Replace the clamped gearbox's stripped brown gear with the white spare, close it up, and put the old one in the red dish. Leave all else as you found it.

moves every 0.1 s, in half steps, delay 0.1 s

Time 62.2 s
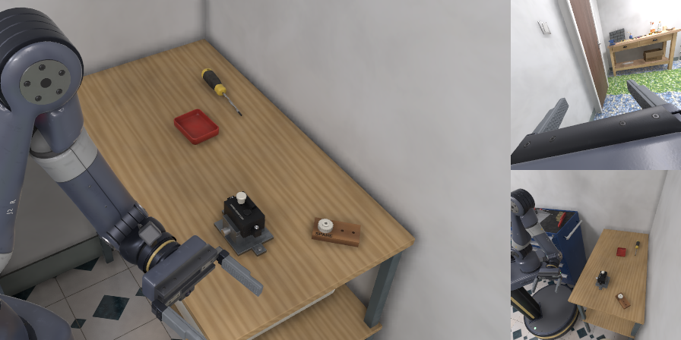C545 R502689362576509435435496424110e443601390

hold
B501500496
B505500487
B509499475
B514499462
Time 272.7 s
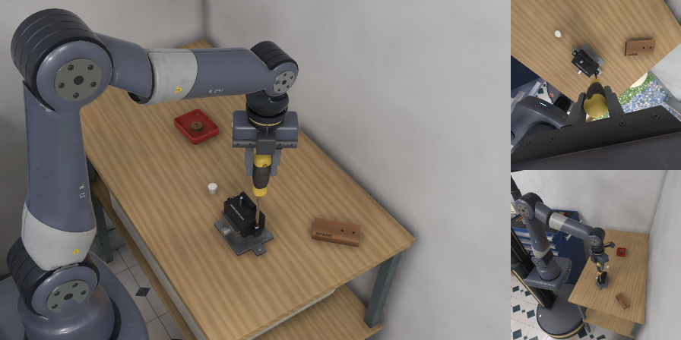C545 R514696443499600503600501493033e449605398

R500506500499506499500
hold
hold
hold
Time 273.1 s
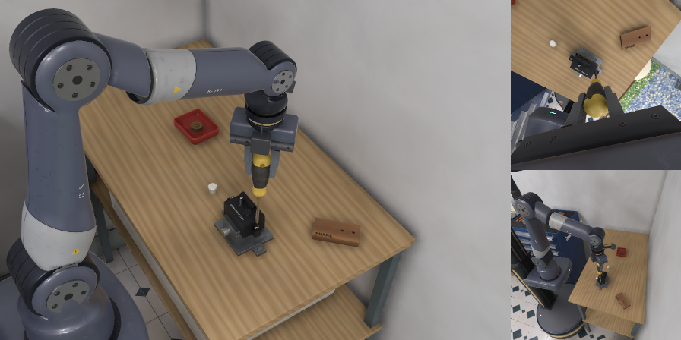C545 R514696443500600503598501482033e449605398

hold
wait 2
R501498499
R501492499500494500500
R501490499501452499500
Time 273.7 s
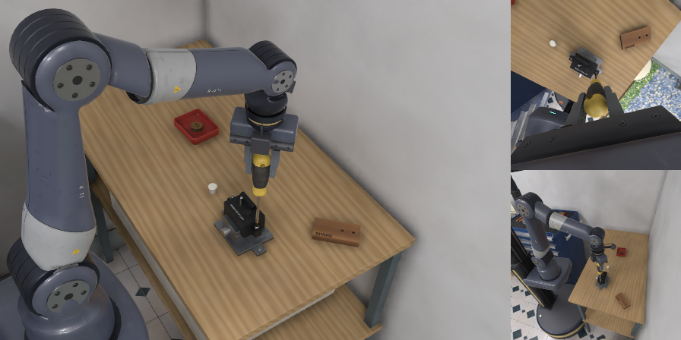C545 R514696443500600503598501482033e449605398

R501494499501408499500
R500498500500390500500
R500500500500384500500
R499498499501382501500
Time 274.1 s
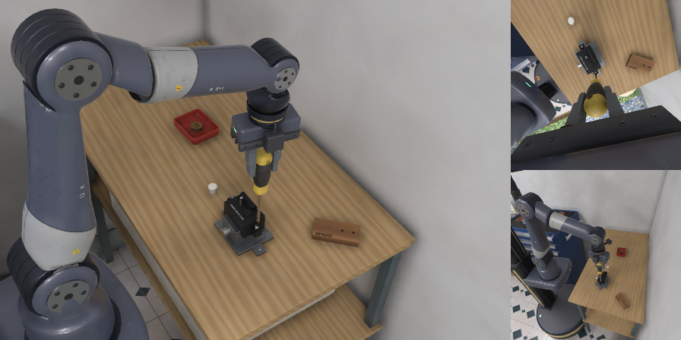C545 R514695443498600502583500556033e450605398

R499498499501382501500
R500500500501384499500
R500500500501384499500
R500500500500384500500
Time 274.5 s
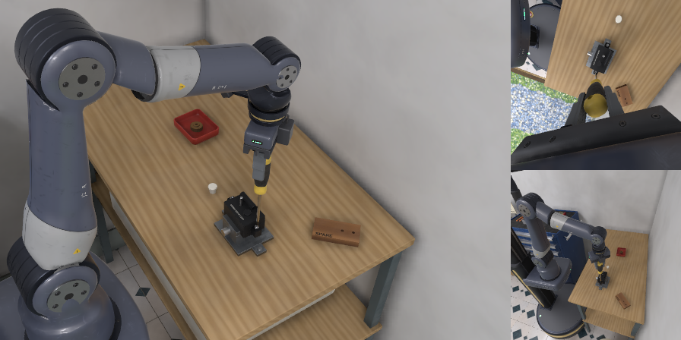C545 R514695443498600500521500598033e450605399

R500498500500384500500
R499498499500382500500
R499498499501384501500
R499500499501384501500
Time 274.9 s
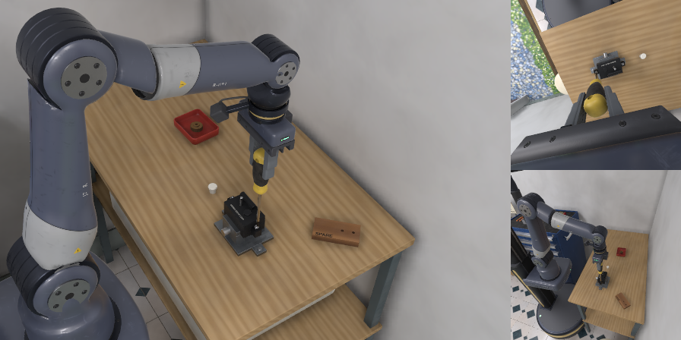C545 R514695443498600498439501579033e450605399

R499500499501382499500
R499500499501384499500
R499498499500382500500
R500498497500382500500
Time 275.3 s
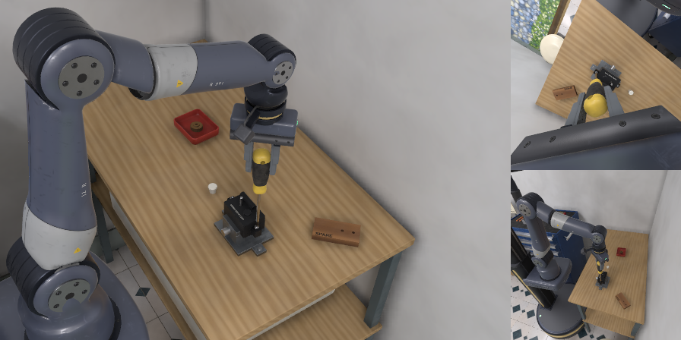C545 R514695443500600497400500503033e450605399

R500498497501384499500
R499500499503384500500
R499500499501384501500
R500498497500382500500
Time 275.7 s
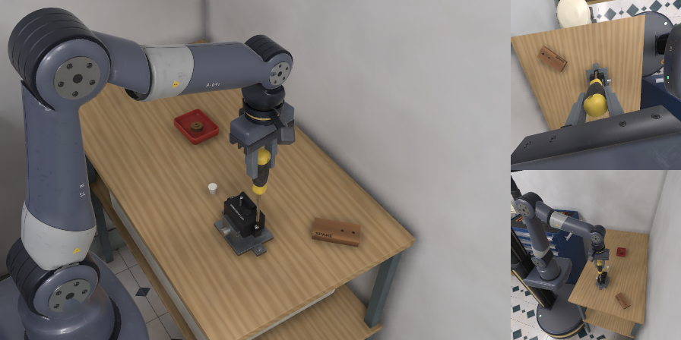C545 R513695443502600499433500426033e449605398

R500498497501390499500
R500506497501432499500
R500514500500484500500
R500512500500544500500
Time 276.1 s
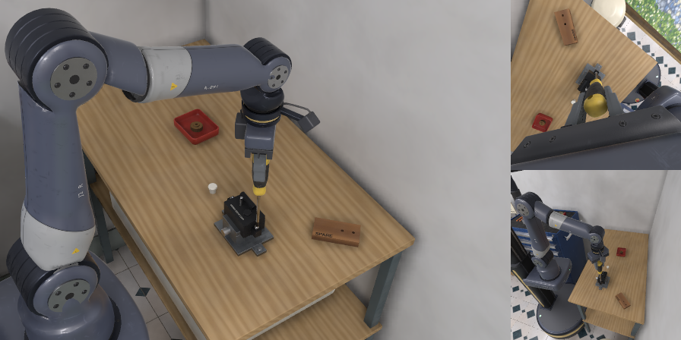C545 R513696443502600500489501401033e448605398

R500506500499592499500
R501506499499614499500
R501506499500620500500
R501506499500620500500
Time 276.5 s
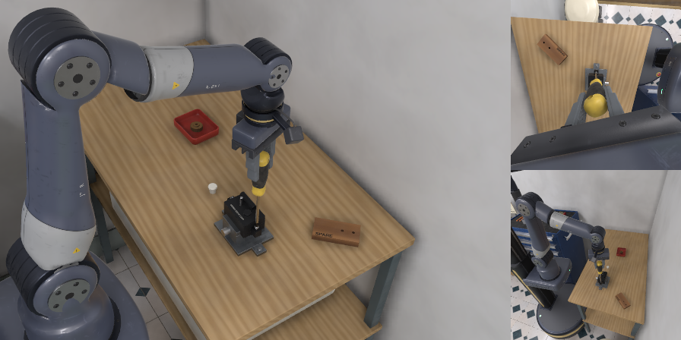C545 R513696443502600499431500428033e449605398

R503506500497618500500
R503506500497618500500
R501506499499618499500
R501506499499620499500
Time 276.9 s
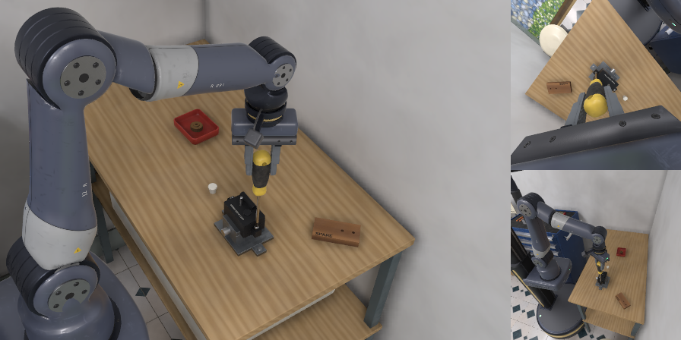C545 R514696443499600498400500507033e450605399

R501506499499618499500
R501506499499618499500
R501506499499618499500
R503506497499618499500
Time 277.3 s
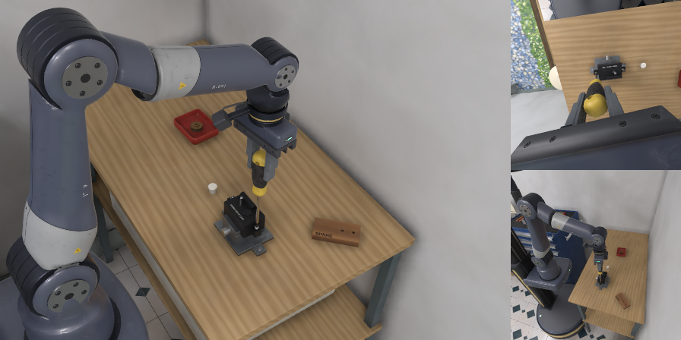C545 R514696443498600499450500586033e451606399

R503506497500622500500
R503506497499620499500
R501506499499620499500
R501506499499618499500
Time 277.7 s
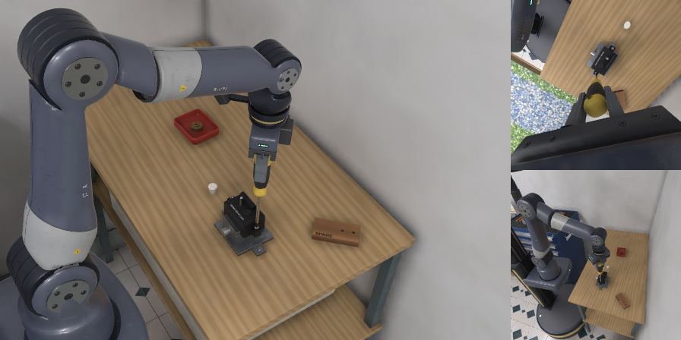C545 R514696443497600501524500597033e451606399

R500506497499618499500
R500506497499618499500
R500506497499620499500
R501506499497620500500
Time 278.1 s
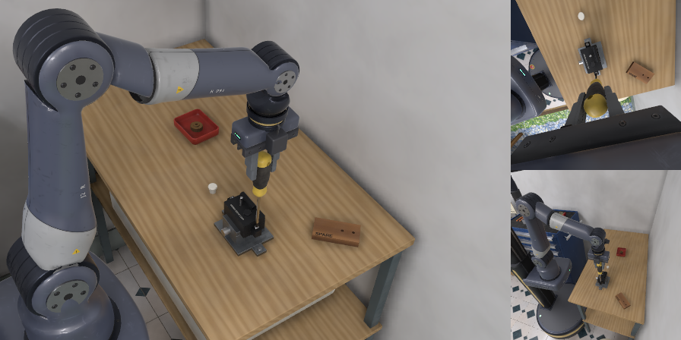C545 R514696443498600503590500544033e450605398

R501506499497612500500
R500506497499572499500
hold
R501506499499506499500
